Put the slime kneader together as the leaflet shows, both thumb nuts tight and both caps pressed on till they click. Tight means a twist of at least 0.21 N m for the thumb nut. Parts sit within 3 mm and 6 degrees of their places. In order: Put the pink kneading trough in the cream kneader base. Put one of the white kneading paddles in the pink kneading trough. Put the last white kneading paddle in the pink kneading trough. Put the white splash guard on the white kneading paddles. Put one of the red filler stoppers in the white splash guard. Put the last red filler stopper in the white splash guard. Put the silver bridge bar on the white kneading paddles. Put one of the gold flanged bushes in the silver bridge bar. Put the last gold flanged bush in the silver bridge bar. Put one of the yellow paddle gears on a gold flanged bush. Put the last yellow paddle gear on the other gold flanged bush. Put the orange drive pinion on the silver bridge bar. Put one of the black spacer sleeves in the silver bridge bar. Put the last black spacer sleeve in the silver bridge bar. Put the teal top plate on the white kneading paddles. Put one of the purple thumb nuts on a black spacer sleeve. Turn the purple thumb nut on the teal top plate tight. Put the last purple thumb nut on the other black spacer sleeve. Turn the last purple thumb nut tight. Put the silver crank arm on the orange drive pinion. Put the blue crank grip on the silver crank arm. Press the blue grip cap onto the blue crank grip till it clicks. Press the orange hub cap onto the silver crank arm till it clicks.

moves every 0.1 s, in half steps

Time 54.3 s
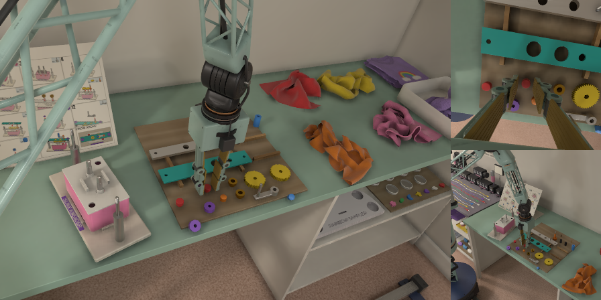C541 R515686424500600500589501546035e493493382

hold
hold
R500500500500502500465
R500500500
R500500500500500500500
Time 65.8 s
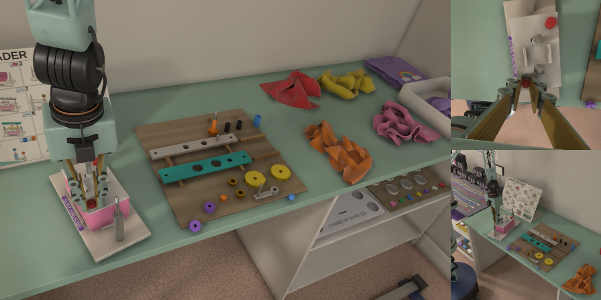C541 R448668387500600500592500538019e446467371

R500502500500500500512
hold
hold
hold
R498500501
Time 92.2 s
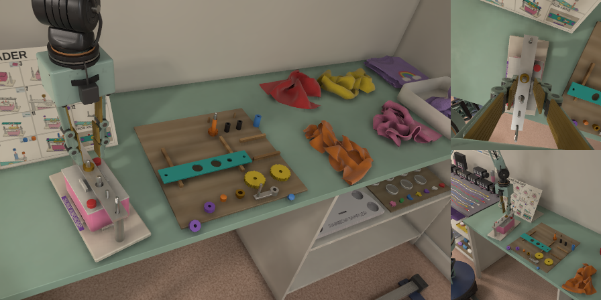C541 R443652410500600501579499562037e436460363

R579462511498492501500
R608472514498486501500
R626480516498482501500
R634490515499482498500
R635498517500482496500
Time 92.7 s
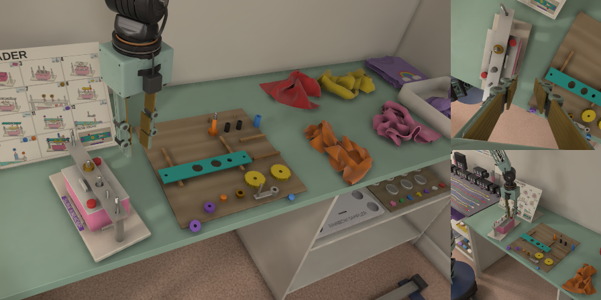C541 R472646414498600500570501572040e452459358

R635506517500480496500
R635512517500480496500
R637520516500480496500
R634526515500480494500
R632534514500480494500
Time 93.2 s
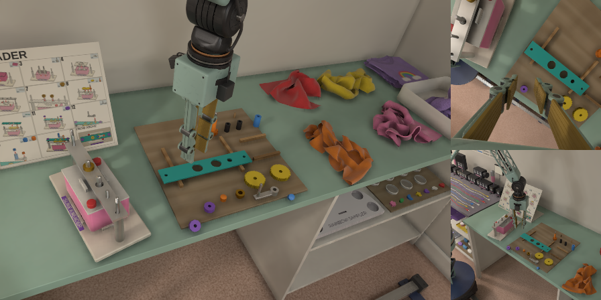C541 R506650418497600499556502583040e473467360

R628544515502482495500
R625554514502482495500
R613568515502482493500
R592578512502482493500
R566580509502486493500
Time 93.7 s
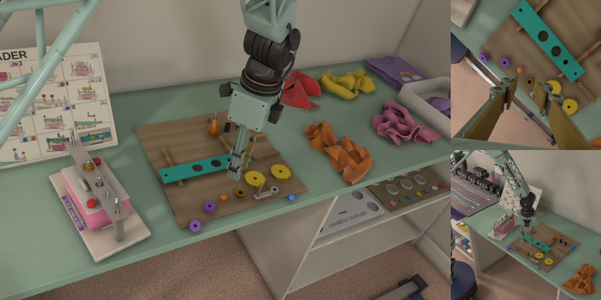C541 R534666421497600499541502591040e494483366

R541574506502492495500
R519558504502496495500
R506540500
R502522499
R499512498
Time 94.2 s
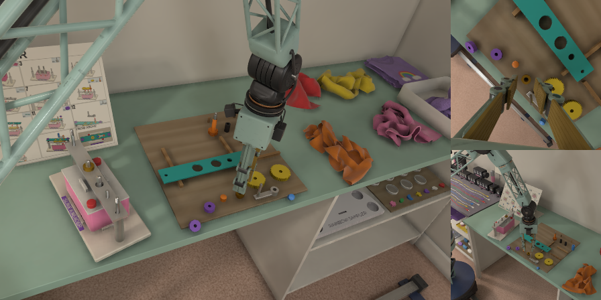C541 R538677421499600500539501592040e500492371

R500504500
hold
hold
R500508500
R501520502
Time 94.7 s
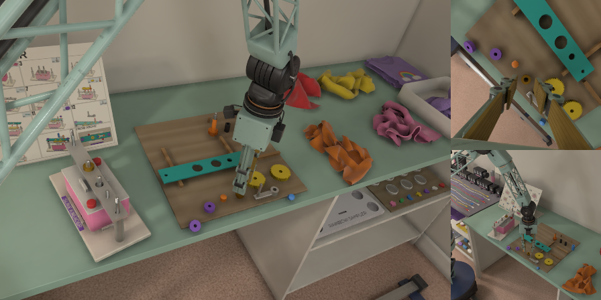C541 R537678421500600500539500592040e500493372

R501534502
R501540502
R500534500
R500526500
hold
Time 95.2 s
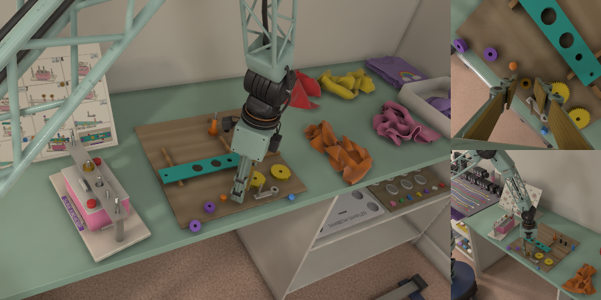C541 R538686422500600500539501592040e503499375

hold
hold
R500500500500500500460
hold
hold
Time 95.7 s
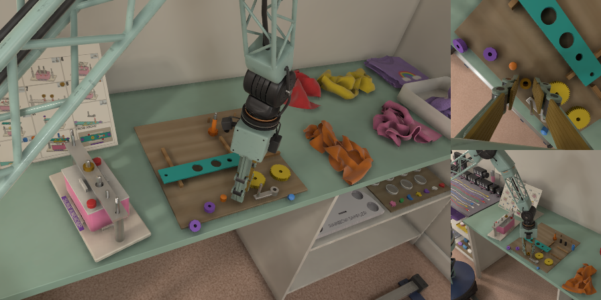C541 R538686422500600500539500592027e503499375

hold
hold
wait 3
R500490500
R497476499
R478464493500502500500
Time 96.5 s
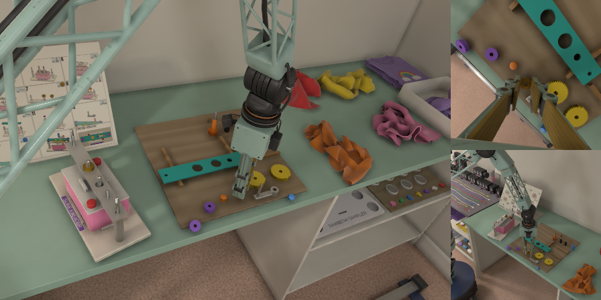C541 R537683421500600500539500592023e502497375

R456458487500508500500
R424452480500514500500
R400442474500518500500
R383442468498520501500
R376444466497522503500
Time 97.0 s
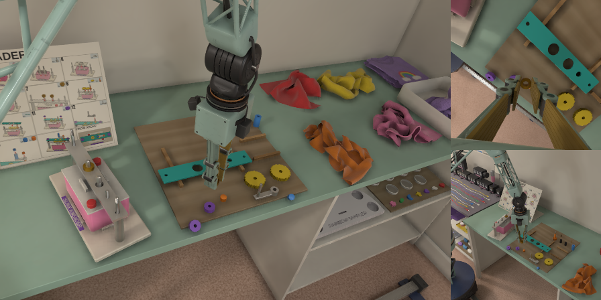C541 R514670415502600502552497585023e487482369

R376448466496522506500
R373450465496522506500
R373454465496522506500
R371454464498522505500
R372456463498522505500
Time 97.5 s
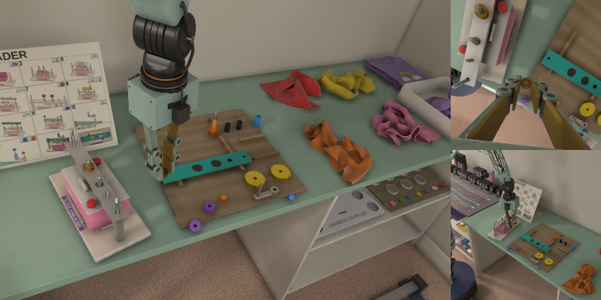C541 R482657406502600502568497573023e464466363

R372458463498522505500
R380466467496522506500
R390472469496520506500
R409482475496514506500
R428492480498508505500
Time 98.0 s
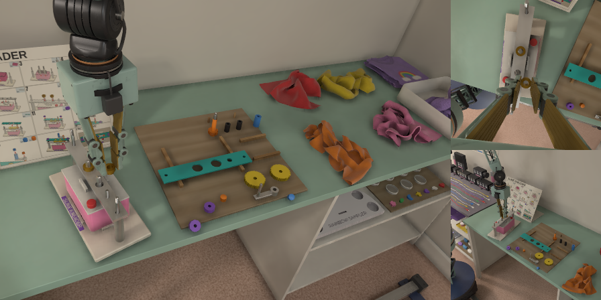C541 R454650399502600501579498561023e444456355

R455504489498504505500
R478512493
R493512498
hold
hold
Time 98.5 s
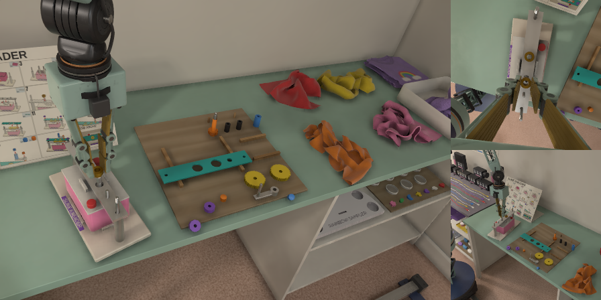C541 R450652398500600500580500560023e441457357

hold
R502506499
R502510499
R502516499
R500520500
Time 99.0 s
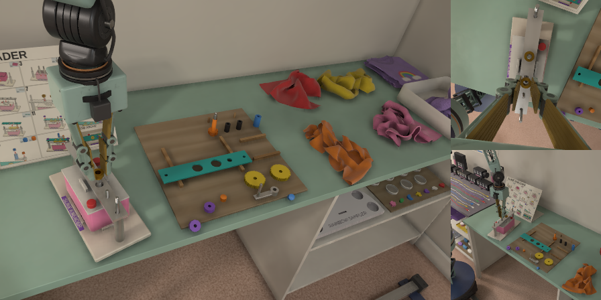C541 R450654398500600500580500560023e442458358

R500528500
R500530500
R500526500
R500518500
R500514500
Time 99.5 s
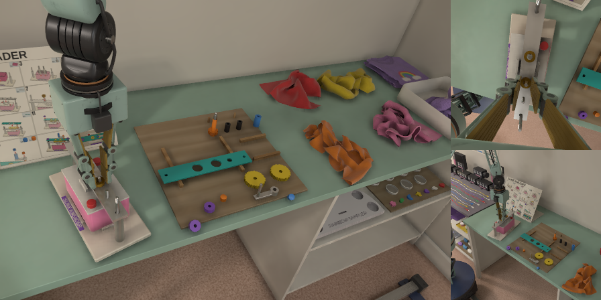C541 R450660398500600500580500560023e443462365

R500510500
R500508500
hold
hold
R500502500500500500511
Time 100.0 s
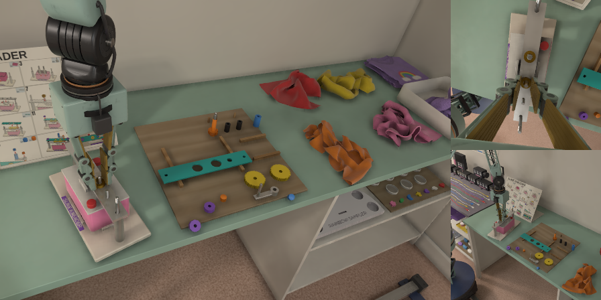C541 R450661398500600500580500560023e443463366

hold
hold
hold
R500498500
R500488500
R500474500
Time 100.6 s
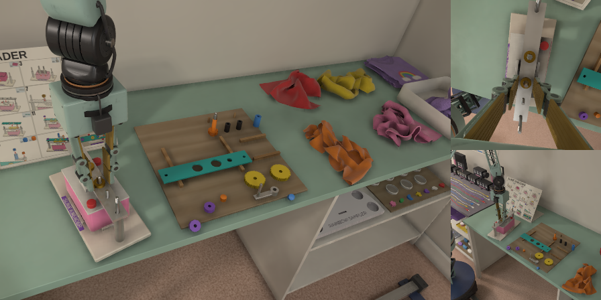C541 R450661398500600500580500560034e443463365

R503460501
R508456505500498500540
R533460513500492500540
R561466526500486500540
R592474538498476501530
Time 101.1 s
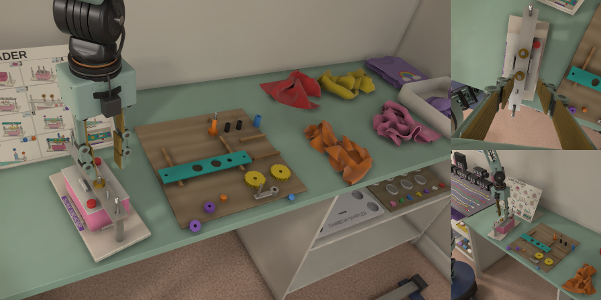C541 R456651400500600501576500564062e445457356

R610480548498468501500
R623490554500462500500
R628494554501460497500
R628498554500458496500
R627502552502458495500
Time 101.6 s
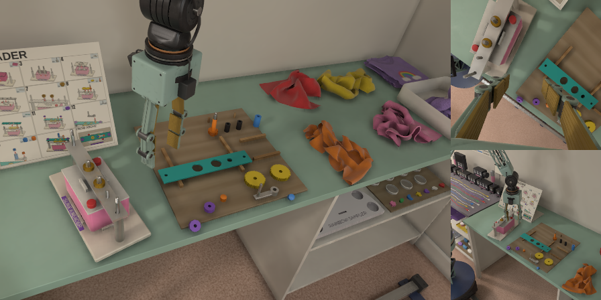C541 R487647413498600499551502586077e463462358

R627506552502458495500
R627510552502458495500
R626514555502458495500
R628518554502458495500
R627520552502458495500
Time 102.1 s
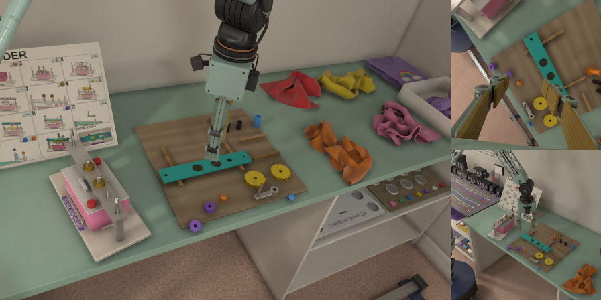C541 R519650426497600499516502599077e481474364

R626526555504458494500
R623532554504458494500
R622538552504458494500
R620546551502458495500
R615556550503460497500
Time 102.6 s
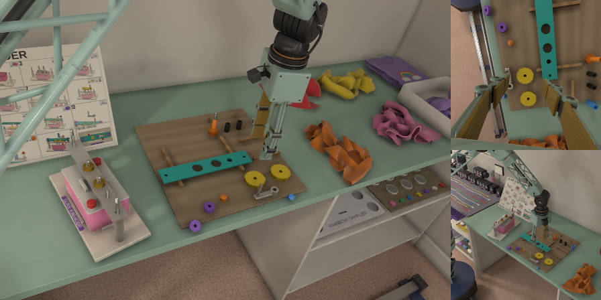C541 R550657439498600498478501598077e500492372

R603568544505466496500
R584576536504472494500
R556574524504480494500
R532568516504488494500
R515550505504494494500
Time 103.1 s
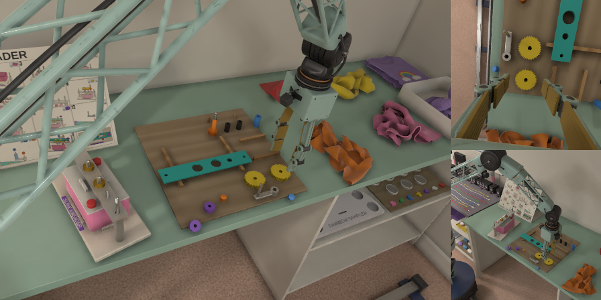C541 R569674447497600498457501590077e514514379

R503534503504498494500
R499516503
hold
hold
hold
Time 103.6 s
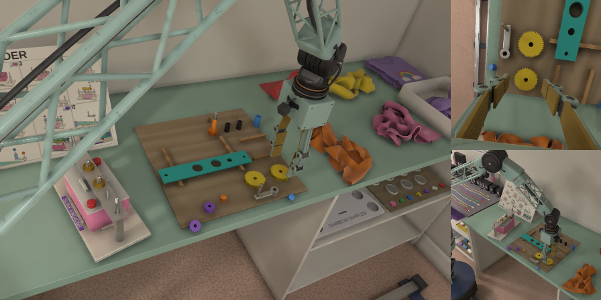C541 R569679447500600500456500590077e514515380

R500508500
R501518502
R501534502
R501542502
R500538500
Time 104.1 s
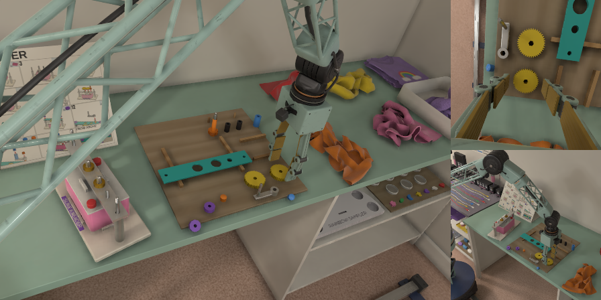C541 R569685448500600500456500590077e515519382

R500524500
R500508500
hold
hold
R500500500500500500460
R500500500500500500460
